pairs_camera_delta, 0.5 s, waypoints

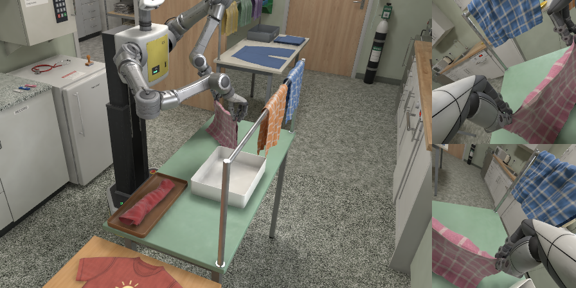R 102 -129 1827, -5 86 51, 93 -15 34, 0, tips 16 38 135, 25 52 135, 8 55 137, -12 51 132. L 7 -252 2025, -4 86 51, -99 3 -13, 0, tips 17 -41 135, 25 -53 135, 6 -53 135, -12 -51 131. Base. Camera 1847, 4 -86 -51

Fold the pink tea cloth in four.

R: position x=+41 y=+36 z=+42 rotation rx=-1.0 ry=-1.1 rz=+1.6 thumb thumb_x=+4 thumb_y=+33 thumb_z=-14 index index_x=-5 index_y=-14 index_z=-7 middle middle_x=-2 middle_y=-12 middle_z=-6 ring ring_x=+0 ring_y=+0 ring_z=+0 | L: position x=+42 y=+35 z=+42 rotation rx=-1.3 ry=-0.8 rz=+2.2 thumb thumb_x=+3 thumb_y=-29 thumb_z=-13 index index_x=-4 index_y=+17 index_z=-8 middle middle_x=+0 middle_y=+6 middle_z=-3 ring ring_x=+0 ring_y=-1 ring_z=+0 | base forward=+0 left=+0 turn_left=+0.0
